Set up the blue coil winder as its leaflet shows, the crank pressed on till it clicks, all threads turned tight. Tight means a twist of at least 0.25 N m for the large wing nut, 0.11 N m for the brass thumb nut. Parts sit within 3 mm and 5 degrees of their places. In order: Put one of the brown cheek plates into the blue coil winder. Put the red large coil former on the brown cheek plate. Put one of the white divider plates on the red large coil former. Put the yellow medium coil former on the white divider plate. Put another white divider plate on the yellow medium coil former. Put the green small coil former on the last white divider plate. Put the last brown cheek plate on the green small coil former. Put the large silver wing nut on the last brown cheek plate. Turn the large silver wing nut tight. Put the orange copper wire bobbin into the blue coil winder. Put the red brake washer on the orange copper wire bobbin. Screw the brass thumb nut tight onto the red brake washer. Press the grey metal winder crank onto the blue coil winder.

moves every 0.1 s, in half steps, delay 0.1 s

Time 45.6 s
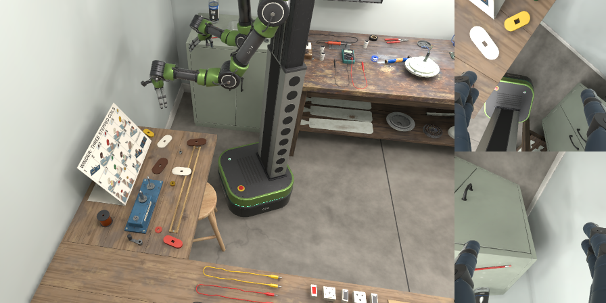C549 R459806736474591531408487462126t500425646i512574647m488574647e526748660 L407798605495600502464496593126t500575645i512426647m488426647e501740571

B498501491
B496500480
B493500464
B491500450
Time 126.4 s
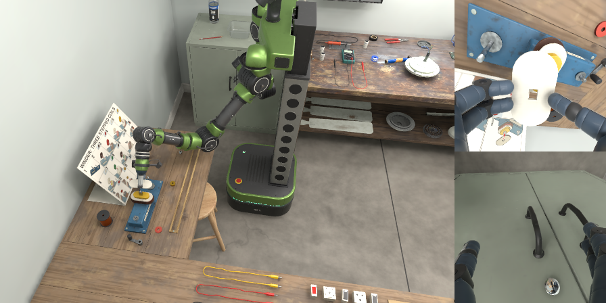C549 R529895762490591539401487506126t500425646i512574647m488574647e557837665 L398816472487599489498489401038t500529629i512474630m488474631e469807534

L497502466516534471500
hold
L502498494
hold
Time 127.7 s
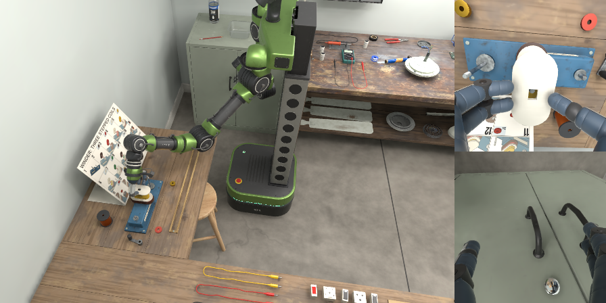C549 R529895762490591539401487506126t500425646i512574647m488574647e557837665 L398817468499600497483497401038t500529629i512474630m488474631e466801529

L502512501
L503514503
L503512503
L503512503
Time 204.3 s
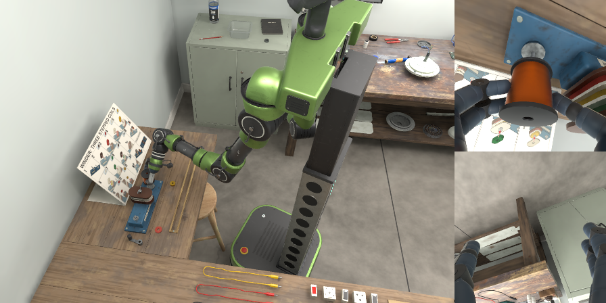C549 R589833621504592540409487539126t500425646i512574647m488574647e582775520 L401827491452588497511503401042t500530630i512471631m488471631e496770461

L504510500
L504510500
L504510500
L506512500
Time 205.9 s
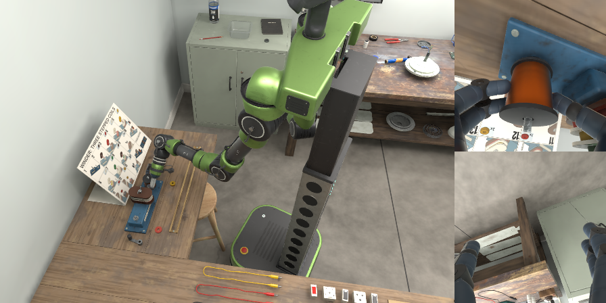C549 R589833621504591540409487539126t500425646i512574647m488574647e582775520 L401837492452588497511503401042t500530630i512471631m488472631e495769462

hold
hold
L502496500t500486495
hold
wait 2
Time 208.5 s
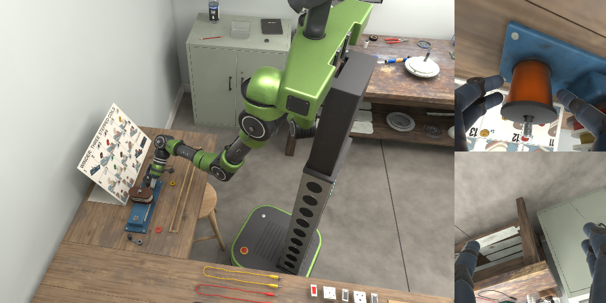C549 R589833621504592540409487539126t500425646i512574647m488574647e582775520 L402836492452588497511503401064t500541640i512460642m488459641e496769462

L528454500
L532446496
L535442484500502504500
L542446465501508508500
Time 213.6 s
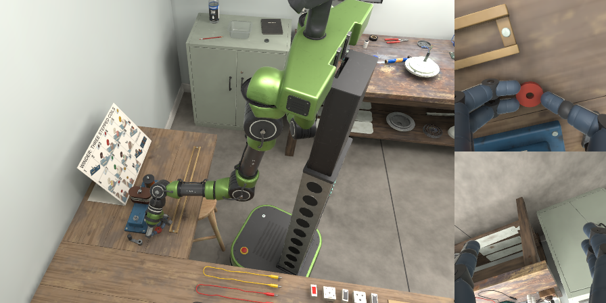C549 R589833621504592540409487539126t500425646i512574647m488574647e582775520 L418850434498600497452496412023t500521629i512480631m488480631e511775443

Lt500496498i500503499m500504499
hold
hold
L502500500
hold
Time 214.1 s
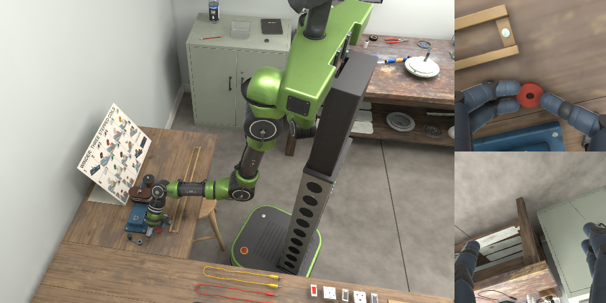C549 R589833621504591540409487539126t500425646i512574647m488574647e582775520 L418850434498600497452496412020t500518628i512481630m488481631e511775443

hold
Lt500497499i500503498
L502498500i500504498m500504498
L502494500
L502490500t500495499m500505498
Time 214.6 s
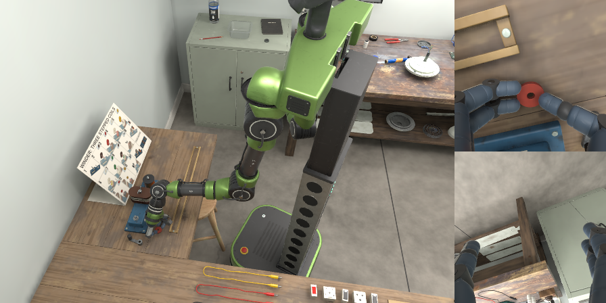C549 R589833621504592540409487539126t500425646i512574647m488574647e582775520 L418849434498600496452496412020t500518628i512482630m488482630e511776443

L500480500
L500468500t500493497i500505498m500505498
L501450508500500506500
L499434516499500512500t500492496i500506498m500506498
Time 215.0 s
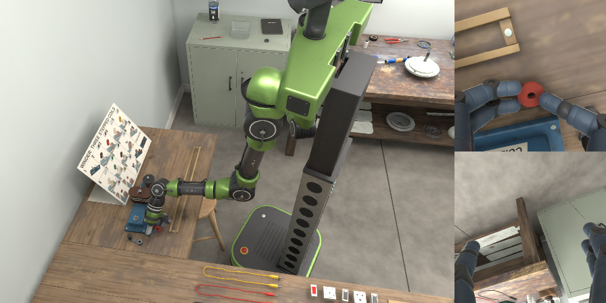C549 R589833621504591540409487539126t500425646i512574647m488574647e582775520 L418845434498600497452496412019t500518629i512482630m488482630e512776443

L496416530500502526500
L493404543500502536500
L490396555501502544500
L488396565503500546500
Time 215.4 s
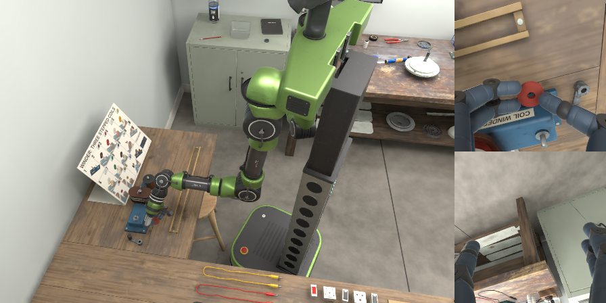C549 R589833621504591540409487539126t500425646i512574647m488574647e582775520 L416831440481598496453488413019t500518629i512482631m488482631e520776442

L481404583506500538500
L474418600508500526500
L467442616509502513500
L464464629510502503500
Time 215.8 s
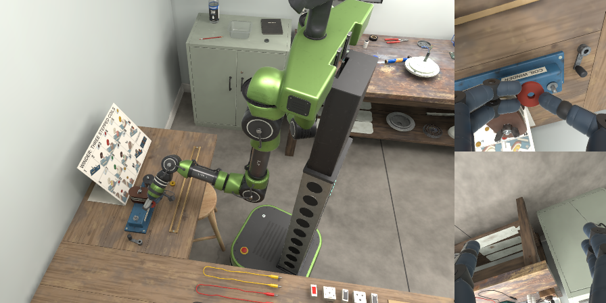C549 R589833621504591540409487539126t500425646i512574647m488574647e582775520 L412818455465594499455483412019t500518629i512482631m488482631e521776443

L463486635508502495500
L463498633505502488500
L466506616500500476500
L470510596496500466500
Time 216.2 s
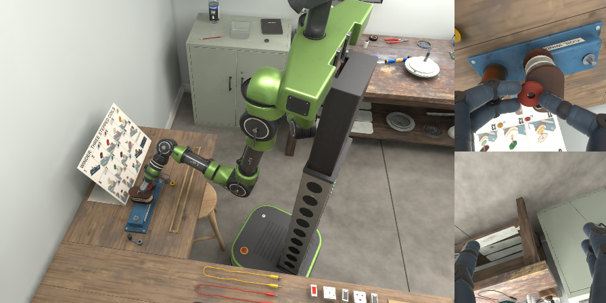C549 R589833621504592540409487539126t500425646i512574647m488574647e582775520 L406817475470595502454487412019t500518629i512482631m488482631e508774450

L473514582491500458500
L477520576489500457500
L482526563490500465500
L487532549492500472500t500492495
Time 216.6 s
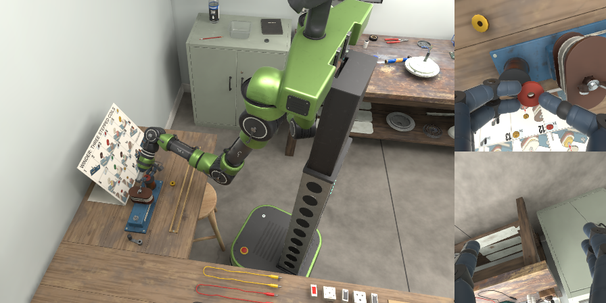C549 R589833621504592540409487539126t500425646i512574647m488574647e582775520 L403820488491600497452493413019t500518629i512482631m488482631e491768461

L494524528
hold
hold
L502500500500500500500
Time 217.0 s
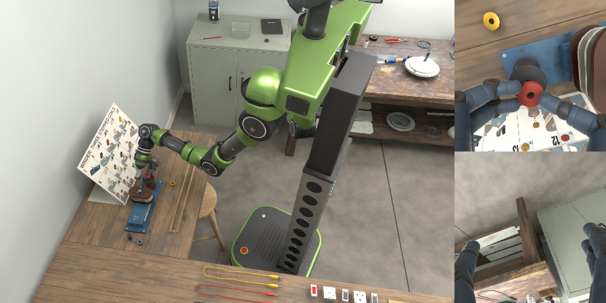C549 R589833621504592540409487539126t500425646i512574647m488574647e582775520 L402823492498600495452494413019t500518628i512482631m488482631e486764465

hold
hold
hold
L500504500498500500500
L500508500496500500500
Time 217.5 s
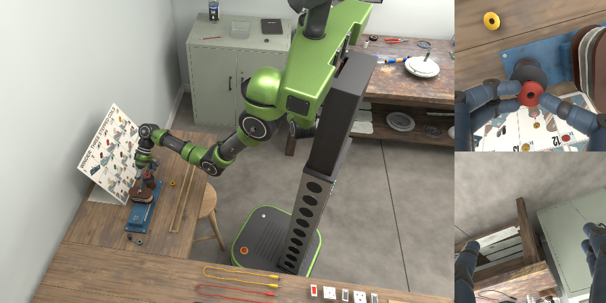C549 R589833621504592540409487539126t500425646i512574647m488574647e582775520 L402824492498600494452494413019t500518628i512482631m488482631e486764465

L500512502494500500500
L500514500
L502514500
L502514500
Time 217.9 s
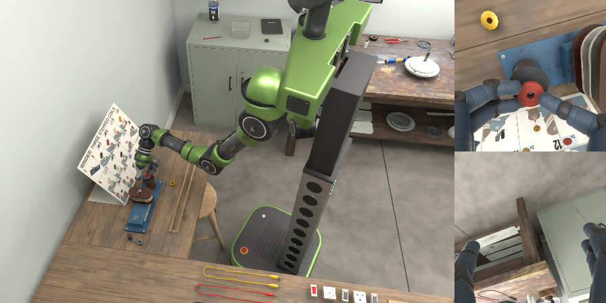C549 R589833621504592540409487539126t500425646i512574647m488574647e582775520 L402826492498600492452492413019t500518628i512482631m488482631e485764466

L502512500
L502512498
L500512498
L500514498
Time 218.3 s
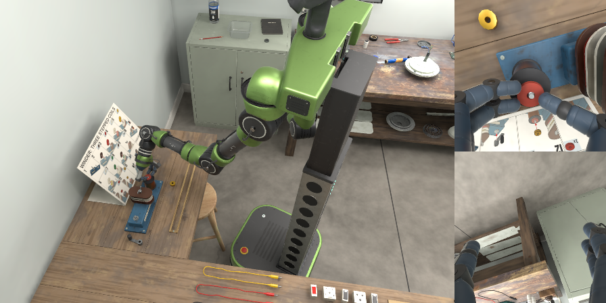C549 R589833621504592540409487539126t500425646i512574647m488574647e582775520 L402828492498600492452492413019t500518628i512482631m488482631e485764466

L502514498
L502514500
L502514500
hold
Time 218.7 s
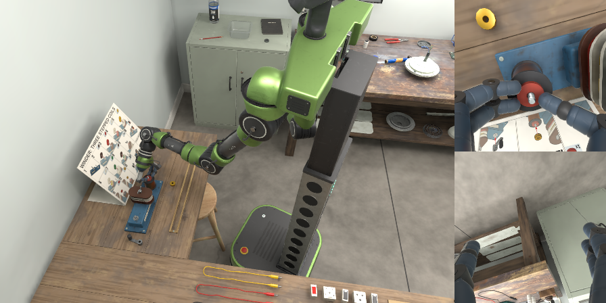C549 R589833621504592540409487539126t500425646i512574647m488574647e582775520 L402830492498600492452492413019t500518628i512482631m488482631e484763467

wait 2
L500502498t500495498i500504499m500504499
L500500500t500499500i500501500m500501500
L500498500t500501500i500499500m500499500
L500494500t500503500i500497500m500497500
L500490500t500504500i500495500m500495500
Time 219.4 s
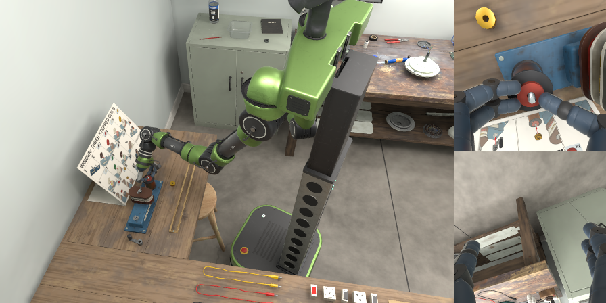C549 R589833621504592540409487539126t500425646i512574647m488574647e582775520 L402830492498600492452492413021t500519628i512481631m488481631e484763467

L502482498t500506500i500494500m500493500
L504472498t500505501m500495500
L508464497500500502500
L528476502507500508500t500502501
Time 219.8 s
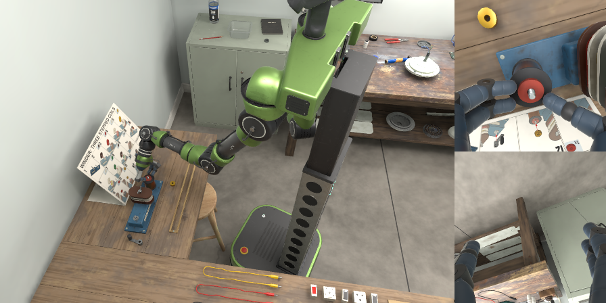C549 R589833621504592540409487539126t500425646i512574647m488574647e582775520 L402827492498600492452492413032t500524628i512476631m488475631e485764466

L555496506511500511500
L585522510515500509500
L605540515516500501500
L609550515513500491500
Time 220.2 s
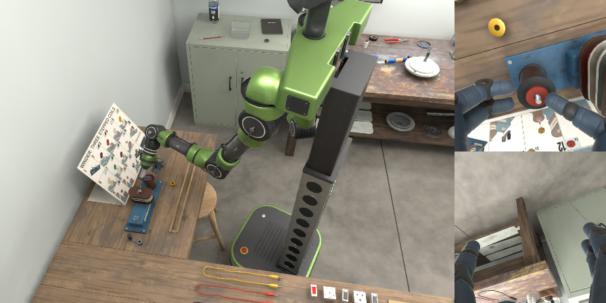C549 R589833621504592540409487539126t500425646i512574647m488574647e582775520 L410827494493600497452494413034t500525629i512475631m488475631e496770461

L599552516509500483500
L579552513505500484500
L555548508
L534536504
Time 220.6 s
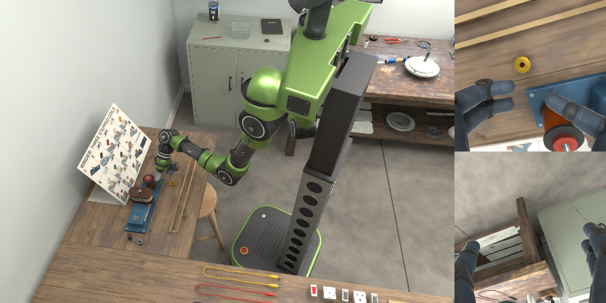C549 R589833621504592540409487539126t500425646i512574647m488574647e582775520 L425835496500600502452502412034t500526629i512475631m488475631e503772458

L518518501502500498500
hold
hold
hold
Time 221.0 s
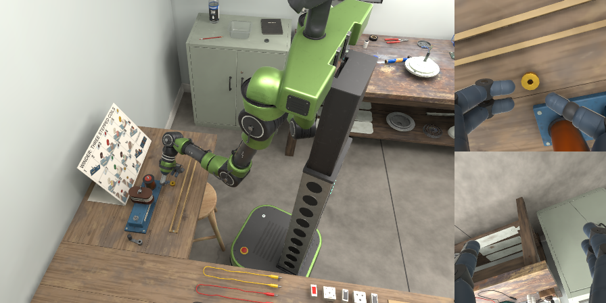C549 R589833621504592540409487539126t500425646i512574647m488574647e582775520 L428839496501600503452503412034t500526629i512475631m488475631e504773458

hold
L500516498
L500532496
L502548496
L502552496
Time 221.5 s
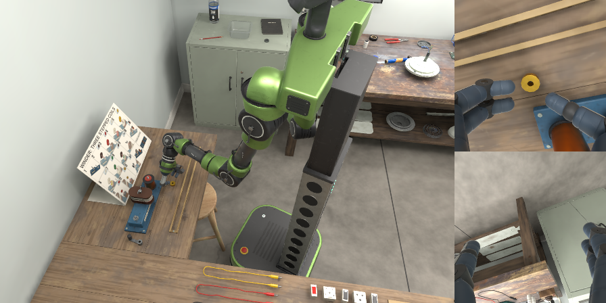C549 R589833621504592540409487539126t500425646i512574647m488574647e582775520 L428842496501600503452503412034t500526629i512475631m488475631e503772458

L502546498
L502536498
L500522498
L500512498
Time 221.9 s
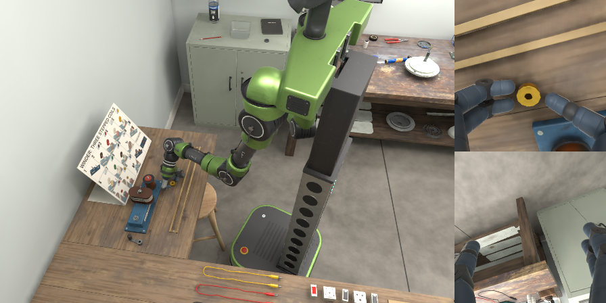C549 R589833621504592540409487539126t500425646i512574647m488574647e582775520 L428849496502600503452503412034t500526629i512475631m488475631e502772459

hold
Lt500501501
L502502500
hold
L502502500500502498500t500497501i500504500m500505500
Lt500496501i500505500
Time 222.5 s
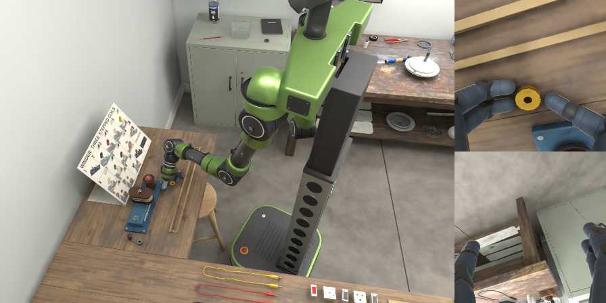C549 R589833621504592540409487539126t500425646i512574647m488574647e582775520 L428850496501600503452503412034t500525629i512475631m488475631e502772459

Li500505500m500505500
Lt500495501i500505500m500505500
Lt500495500i500505500m500505500
Lt500495500i500505500m500505500
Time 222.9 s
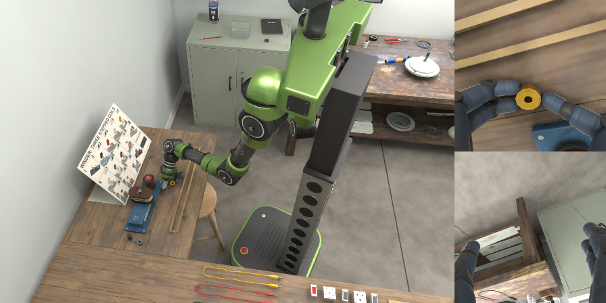C549 R589833621504592540409487539126t500425646i512574647m488574647e582775520 L428849496502600502451503413023t500521629i512480631m488481631e502772459

Lt500499499i500501499m500501499
Lt500496498i500503498m500503498
Lt500493496i500505497m500505497
Lt500492496i500506497m500506497
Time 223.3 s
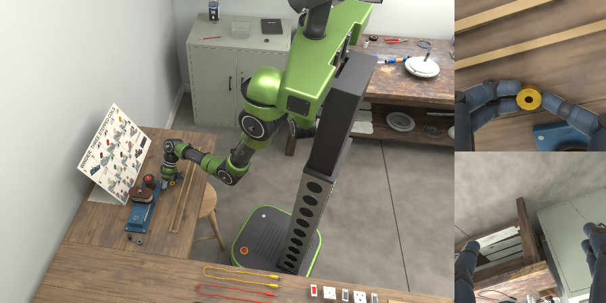C549 R589833621504592540409487539126t500425646i512574647m488574647e582775520 L428850496502600503451503413020t500519628i512482630m488482630e502772459

Li500507497
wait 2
L502498498
L502496498
L502492498
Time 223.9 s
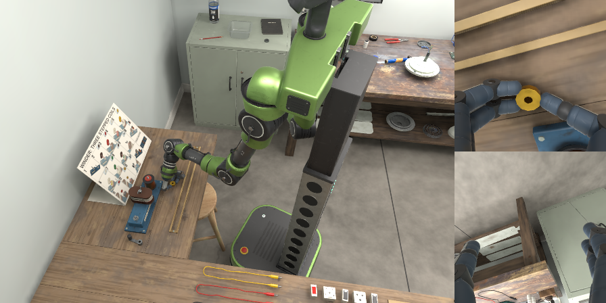C549 R589833621504592540409487539126t500425646i512574647m488574647e582775520 L428850496502600503451503413019t500518628i512482630m488483630e502772459

L500488498
L500478498
L500468498
L494454498502500502500
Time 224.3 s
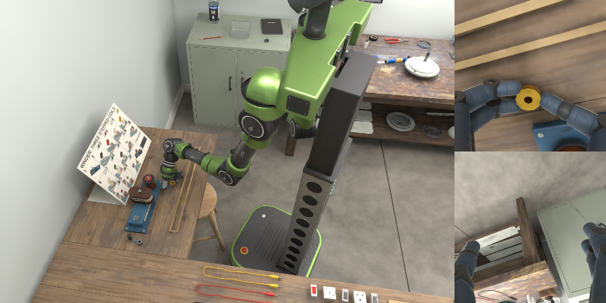C549 R589833621504592540409487539126t500425646i512574647m488574647e582775520 L428847496502600503451503413019t500518628i512482630m488483630e503772458

L484440495
L463430492507498510500
L445426488511498519500
L445438486514498529500
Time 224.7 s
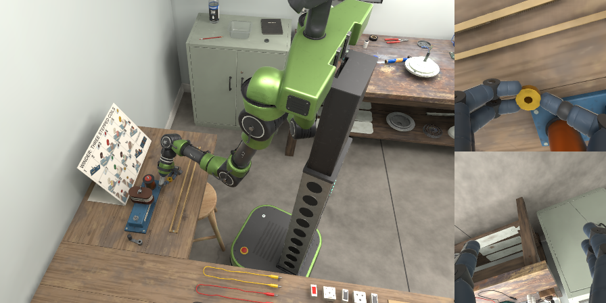C549 R589833621504592540409487539126t500425646i512574647m488574647e582775520 L423837495498600506452504413019t500518628i512482630m488483630e503772457

L449450485516500535500
L447454485514500531500
L437450486510500523500
L433450486503500508500
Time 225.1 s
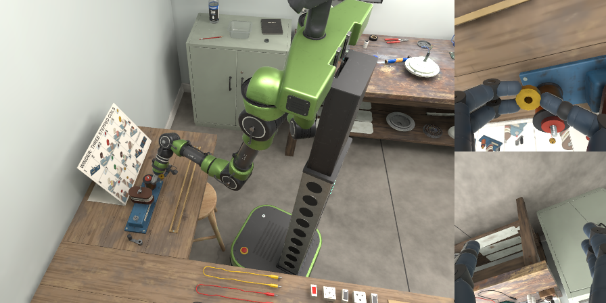C549 R589833621504592540409487539126t500425646i512574647m488574647e582775520 L414829493482597513451503413019t500518628i512482630m488483630e505773454

L435456488495500490500
L445466492488500477500
L458478495484500467500
L468488496484500467500
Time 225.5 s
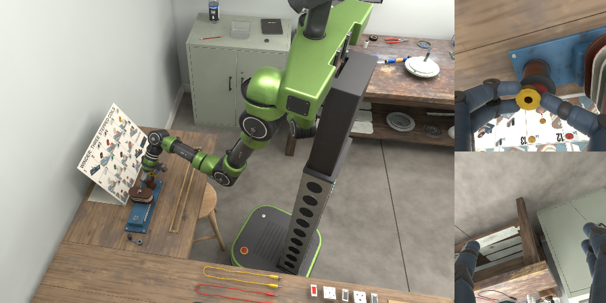C549 R589833621504592540409487539126t500425646i512574647m488574647e582775520 L404824492493599508451503413019t500518628i512482630m488483630e494769459

L476496496488500471500
L484498495493500480500
hold
hold
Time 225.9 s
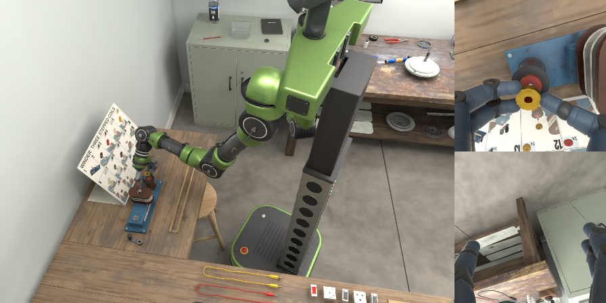C549 R589833621504592540409487539126t500425646i512574647m488574647e582775520 L402824491503600503452505412019t500518628i512482630m488483630e484764463

hold
hold
hold
L502502500
L504506500
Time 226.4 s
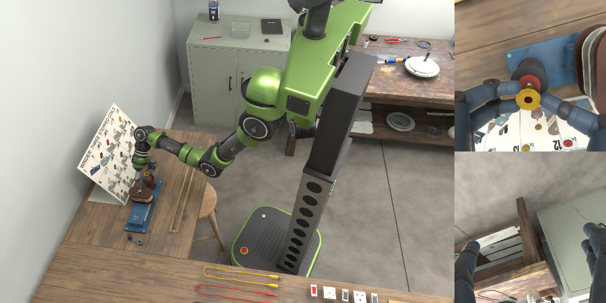C549 R589833621504592540409487539126t500425646i512574647m488574647e582775520 L402824491504600503452505412019t500518628i512482630m488483630e484764464

L504510498500502500500
L504510498
L502512498
L502512498
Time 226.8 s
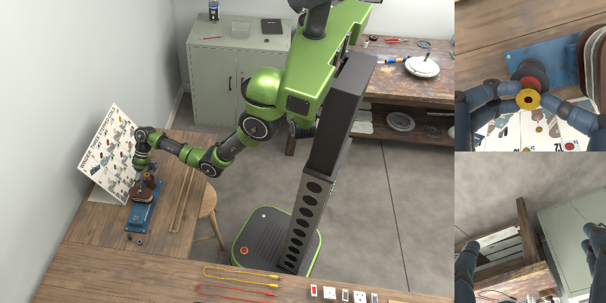C549 R589833621504592540409487539126t500425646i512574647m488574647e582775520 L402826491504600503451505413019t500518628i512482630m488483630e484764463

L502510500
L502508500
L502506500
hold
